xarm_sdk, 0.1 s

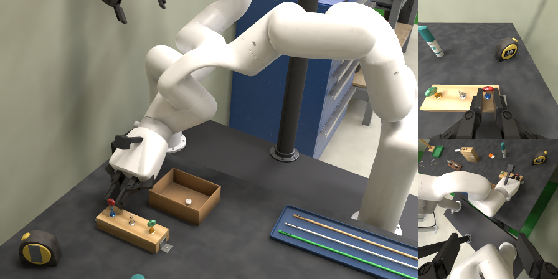R 226 -268 369, 25 59 -77, 54 -75 -39, 89. L 483 -134 65, 86 8 -50, 9 -100 0, 18. Camera 1057 433 740, -71 -43 -55, -54 84 4
right.set_servo_cartesian([226.1, -267.6, 368.6, -153.1, -30.3, 21.6])
right.set_gripper_position(850)
left.set_servo_cartesian([482.8, -133.6, 65.2, 179.9, -60.0, 5.2])
left.set_gripper_position(170)

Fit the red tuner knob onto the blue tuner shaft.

left.set_servo_cartesian([482.9, -132.6, 60.2, 180.0, -60.0, 5.1])
left.set_gripper_position(4)
